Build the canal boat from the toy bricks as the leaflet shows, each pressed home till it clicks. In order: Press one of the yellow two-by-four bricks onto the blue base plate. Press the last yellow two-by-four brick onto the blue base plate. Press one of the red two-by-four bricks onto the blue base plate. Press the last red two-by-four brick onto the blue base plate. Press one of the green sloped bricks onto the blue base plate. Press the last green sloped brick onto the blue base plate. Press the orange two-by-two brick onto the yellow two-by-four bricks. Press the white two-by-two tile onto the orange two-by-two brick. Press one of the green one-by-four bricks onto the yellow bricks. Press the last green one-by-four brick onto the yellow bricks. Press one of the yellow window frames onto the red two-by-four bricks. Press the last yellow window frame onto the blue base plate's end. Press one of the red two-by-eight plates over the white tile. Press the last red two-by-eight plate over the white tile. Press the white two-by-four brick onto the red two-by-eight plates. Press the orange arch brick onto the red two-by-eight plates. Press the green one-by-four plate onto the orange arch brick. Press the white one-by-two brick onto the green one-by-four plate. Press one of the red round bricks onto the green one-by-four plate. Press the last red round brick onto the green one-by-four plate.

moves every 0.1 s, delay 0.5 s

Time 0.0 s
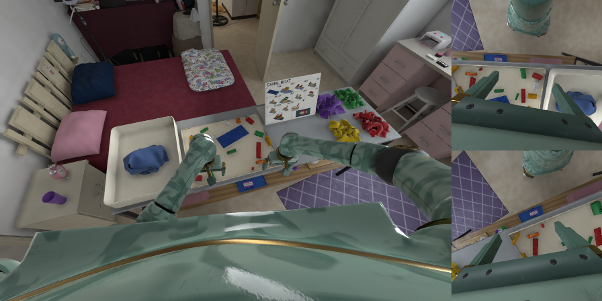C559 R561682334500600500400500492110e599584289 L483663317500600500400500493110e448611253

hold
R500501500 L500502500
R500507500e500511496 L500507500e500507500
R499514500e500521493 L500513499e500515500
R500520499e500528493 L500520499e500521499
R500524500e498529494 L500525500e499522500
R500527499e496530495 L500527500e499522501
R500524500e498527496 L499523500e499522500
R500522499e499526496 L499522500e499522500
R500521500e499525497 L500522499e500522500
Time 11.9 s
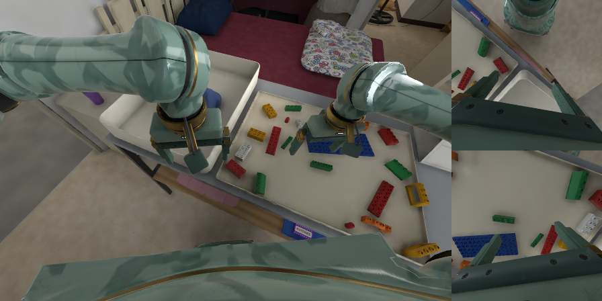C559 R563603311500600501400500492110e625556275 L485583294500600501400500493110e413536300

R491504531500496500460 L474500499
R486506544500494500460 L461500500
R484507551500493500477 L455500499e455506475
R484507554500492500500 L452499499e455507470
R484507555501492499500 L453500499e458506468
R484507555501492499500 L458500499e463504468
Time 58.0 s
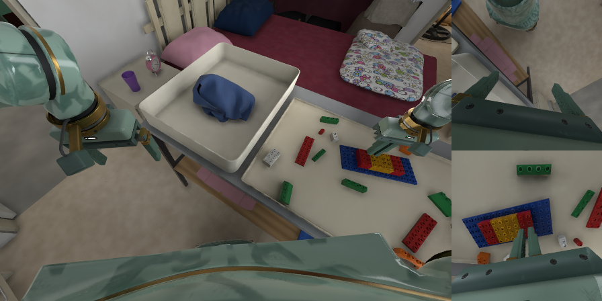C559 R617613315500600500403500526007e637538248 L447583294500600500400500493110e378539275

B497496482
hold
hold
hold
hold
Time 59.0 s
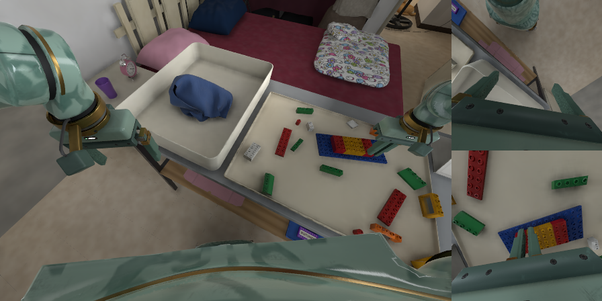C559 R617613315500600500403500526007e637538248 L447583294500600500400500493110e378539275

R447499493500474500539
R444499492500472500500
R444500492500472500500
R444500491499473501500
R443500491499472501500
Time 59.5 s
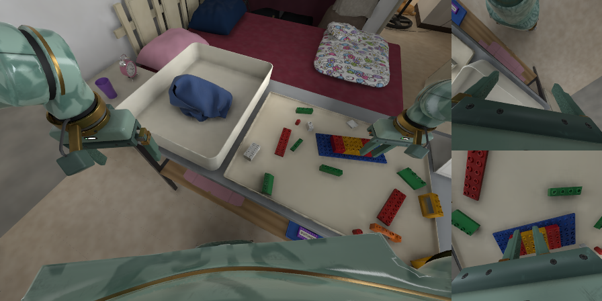C559 R610613314500600500401500515040e637539249 L447583294500600500400500493110e378539275

R443500491500472500500
R443500491500472500500
R444499490500473501500
R445499488500473501500
R447500484500473500500
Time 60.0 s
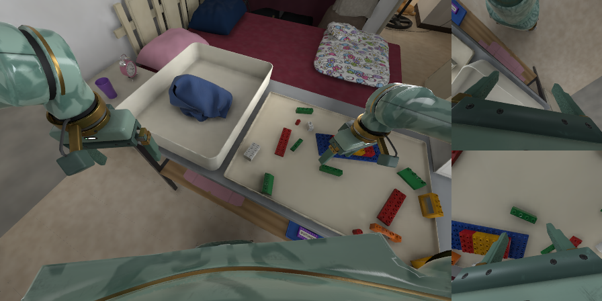C559 R582613310500600500406500467079e633552260 L447583294500600500400500493110e378539275

R450501479499473500500
R461504475500476500500
R473507475500480501500
R486512482500486501500
R494515491499491500500
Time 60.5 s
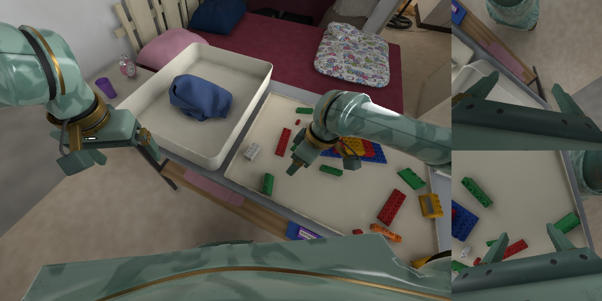C559 R552613305500600501434500425079e619567278 L447583294500600500400500493110e378539275

R498510497499495500500
hold
hold
R501500499
hold
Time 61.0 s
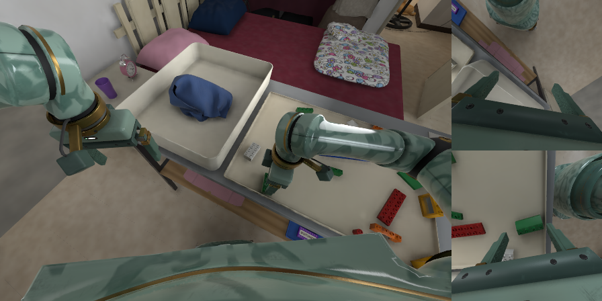C559 R534617295500600501468501405079e605575287 L447583294500600500400500493110e378539275

hold
hold
hold
hold
hold
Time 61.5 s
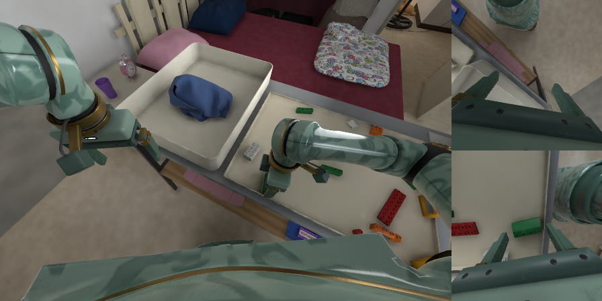C559 R533619294500600500472500404079e604577286 L447583294500600500400500493110e378539275

hold
R500507499e499509493
R500514499
R500513500501500500500
R499507500
R499503500
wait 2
R500499499500500500475
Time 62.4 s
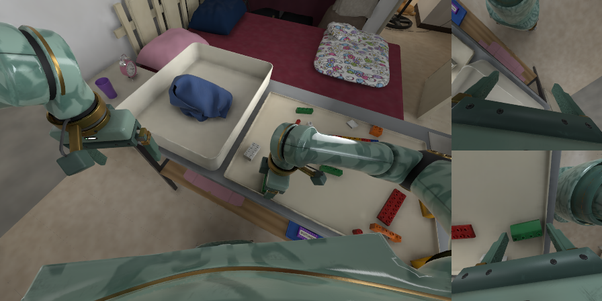C559 R534624294500600500472500404079e604581283 L447583294500600500400500493110e378539275

hold
hold
hold
hold
R500500500
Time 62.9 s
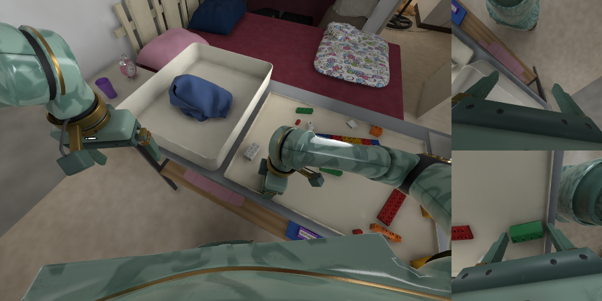C559 R533624294500600500472500404078e604581282 L447583294500600500400500493110e378539275

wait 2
R501484501
R504469505
R514468517500499500500
R526478527499498500500
R540489528499498500500e530486481
R550496523500498500500e535489469
R554500518501498500500e535487464
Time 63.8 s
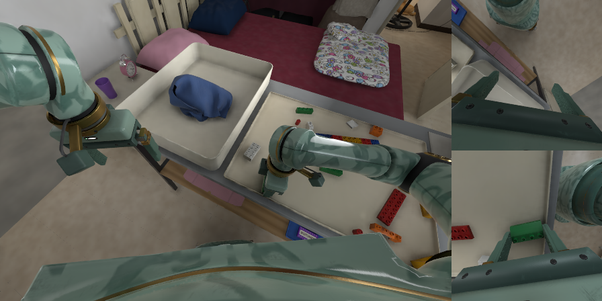C559 R533622294500600500472500404063e604580284 L447583294500600500400500493110e378539275

R555500515501498500500e533483464
R556500514500498499500
R556499514500498499500
R556499514
R556499513501498500500
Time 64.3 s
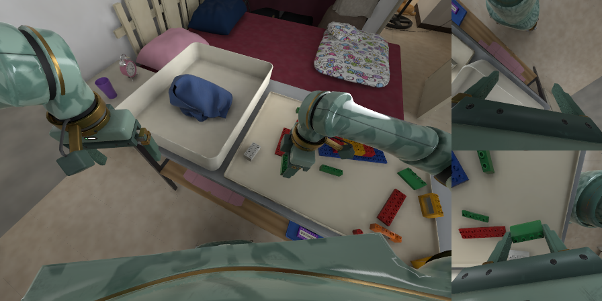C559 R549612305500600500475499403063e616569279 L447583294500600500400500493110e378539275

R556499513
R556499513500498500500
R556499513500497500500
R556499513
R555499513501498499500
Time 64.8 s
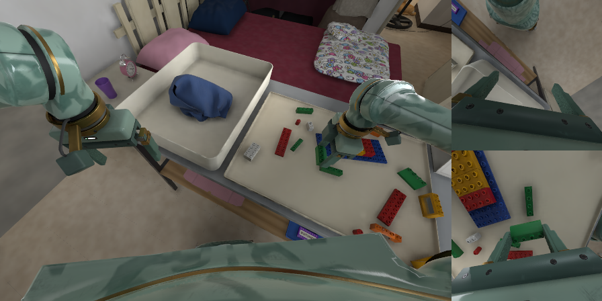C559 R581612313500600500478500402063e632555259 L447583294500600500400500493110e378539275

R553500512500498499500
R548502511500498499500
R540504509
R526508506501499499500
R513510504
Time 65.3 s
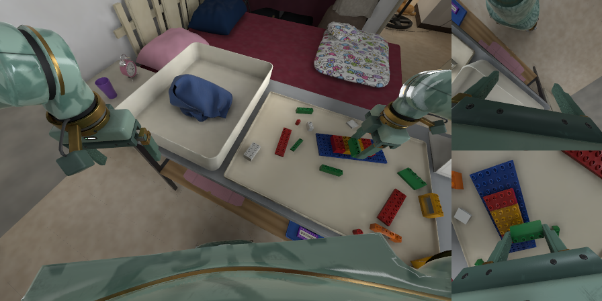C559 R608612320499600500482500402063e636547253 L447583294500600500400500493110e378539275

R505508502500499500500
R501503500
hold
hold
hold
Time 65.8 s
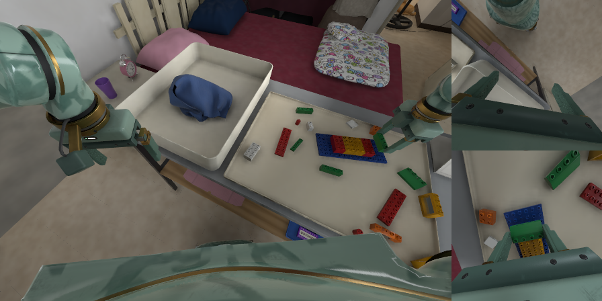C559 R631614325500600501484500401063e636547253 L447583294500600500400500493110e378539275

hold
R499501498500500499500
R498504498
R498511498
R499517499
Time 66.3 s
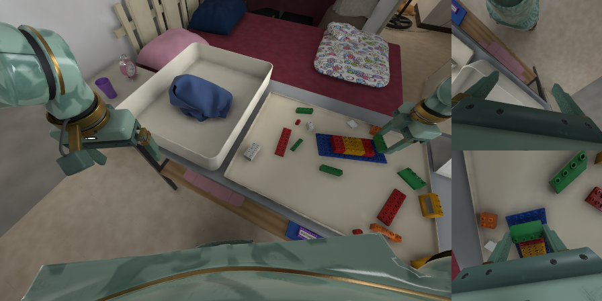C559 R632616325500600500485500401063e636548254 L447583294500600500400500493110e378539275

R499514500
R499506500
hold
R500500499
hold
hold
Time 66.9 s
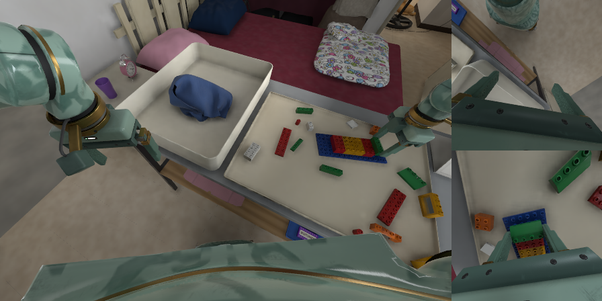C559 R632620325501600500485500401063e635549254 L447583294500600500400500493110e378539275

hold
R500503500
R500507499
R500510499
R500512499
R500512499
hold
R500505499
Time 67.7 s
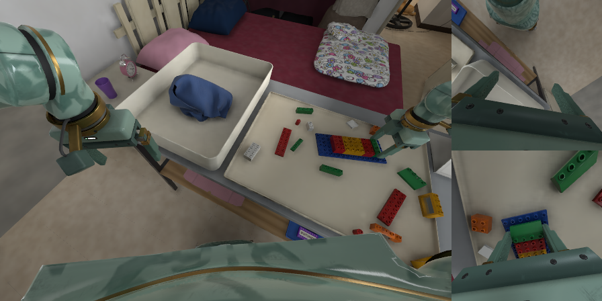C559 R632622325501600500485500401063e635550254 L447583294500600500400500493110e378539275

R500500499
hold
R500499499
hold
hold
R500500500500500500510
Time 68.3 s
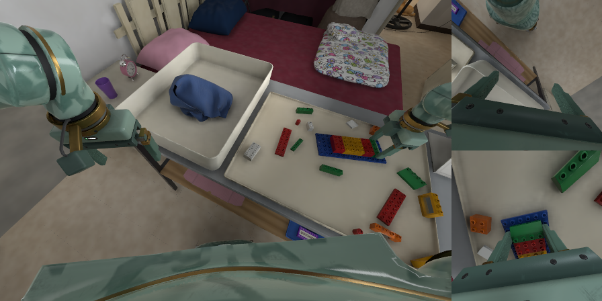C559 R632623325501600501485501401063e635551254 L447583294500600500400500493110e378540275

hold
hold
hold
hold
hold
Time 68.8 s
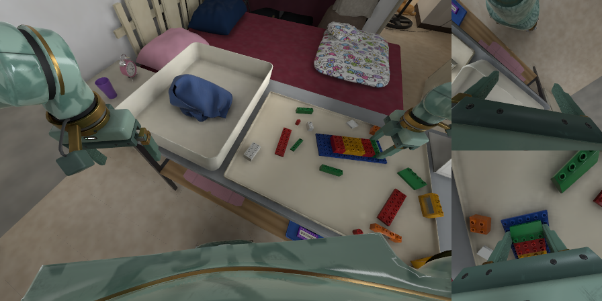C559 R631623325501600500485500401063e635550254 L447583294500600500400500493110e378539275

R500484499500499500500
R502470496500496500500
R513470481500489500500
R524481465500481501507
R530490456500477501500
R531495456500477500500
R528500461499479500500
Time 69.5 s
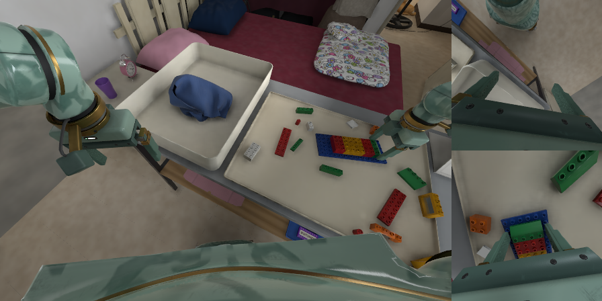C559 R631621325501600500485500401073e635550254 L447583294500600500400500493110e378539275

R523503467499482500500
R516508478500487501500
R508510487500492500500
R503508495499496500500
hold
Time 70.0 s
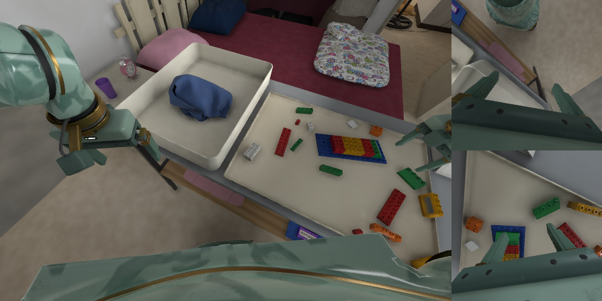C559 R643612308501600501517501402080e637523244 L447583294500600500400500493110e378539275

hold
hold
hold
R499507500
R499515500
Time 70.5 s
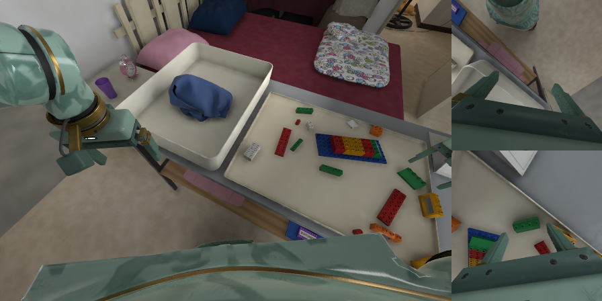C559 R650616298500600500538500407080e637519240 L447583294500600500400500493110e378539275

R500519500500499500500
R500517500
R500512500
R500507500
hold
hold
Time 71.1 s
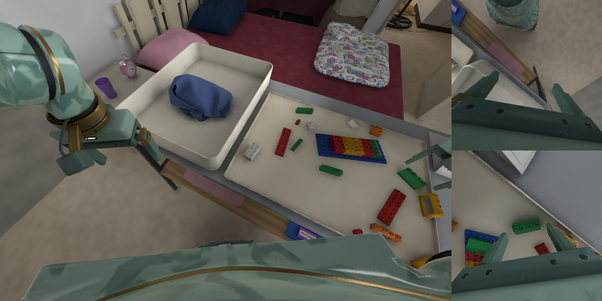C559 R650620298500600500538500407080e637522241 L447583294500600500400500493110e378539275

hold
R500500499500500500474
hold
hold
hold
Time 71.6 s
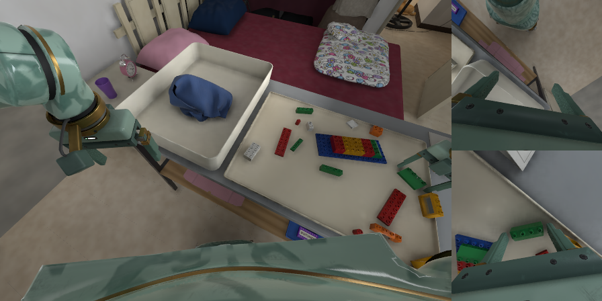C559 R650624298500600500538500408080e638525242 L447583294500600500400500493110e378539275

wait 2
R498485501500503500500
R494471504501505500500
R480468511501508500500
R466475518500510500500
R457487523499511500500
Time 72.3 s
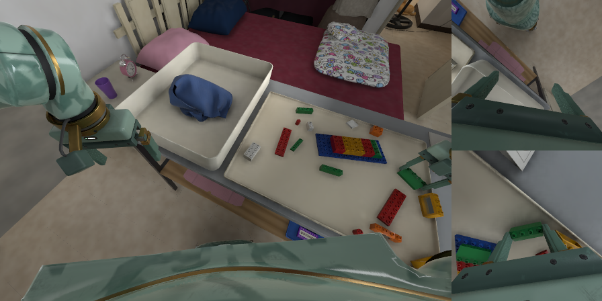C559 R650624298500600500538500408063e638525242 L447583294500600500400500493110e378539275

R453495526500512500500
R453500527500512500500
R452500527500512501500
R452500526500512501500
R453500526501512500500e492561522
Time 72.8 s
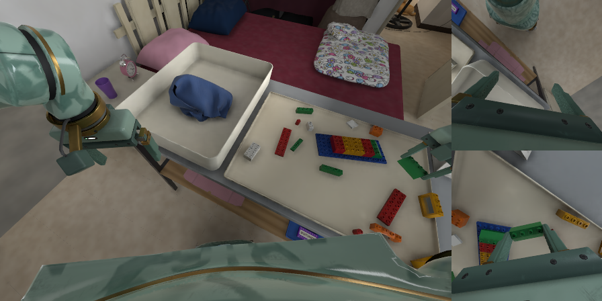C559 R640612304501600500526500403063e637519241 L447583294500600500400500493110e378539275

R454500526501511499500e485557529
R455500526500511499500e481545533
R460502522500510500500
R467504518500508500500
R479508511500506500500
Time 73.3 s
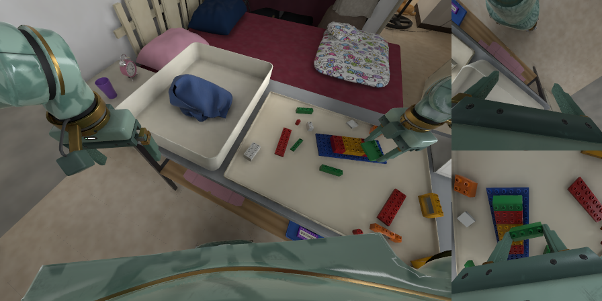C559 R612612319500600500503500400063e636546251 L447583294500600500400500493110e378539275

R489510506500504500500
R496507502
R499503500
R500500499
hold
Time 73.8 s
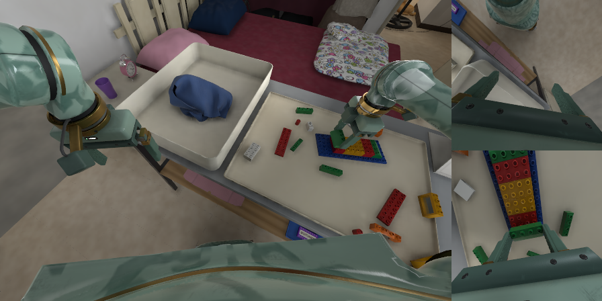C559 R594613330500600500488500401063e629561264 L447583294500600500400500493110e378539275

hold
hold
R500502499501500500500
R499505499
R500511499
R501516499
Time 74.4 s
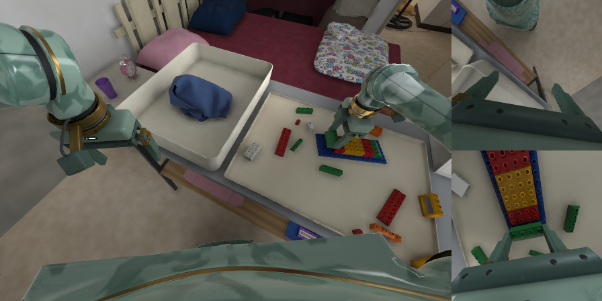C559 R593616331500600500485500401063e626564267 L447583294500600500400500493110e378539275

R501513499
R500506500
hold
hold
hold
hold
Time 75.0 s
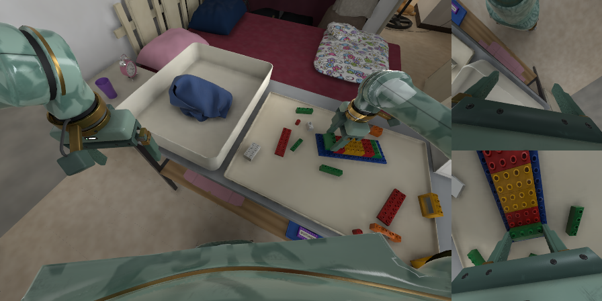C559 R593620330500600500485500401063e626566266 L447583294500600500400500493110e378540275

hold
R499504499
R499508499
R499511499
R499513500
R499512499
R499510499
R499505499
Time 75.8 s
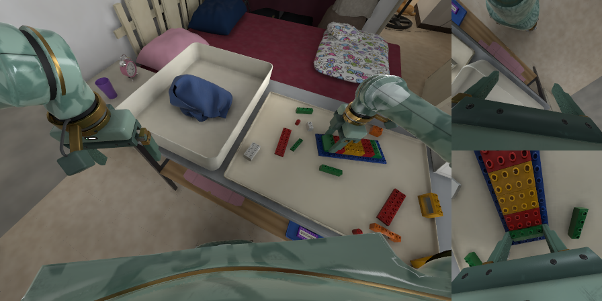C559 R593622331501600501485501401063e626567266 L447583294500600500400500493110e378540275

R499501499
R499500499
hold
hold
hold
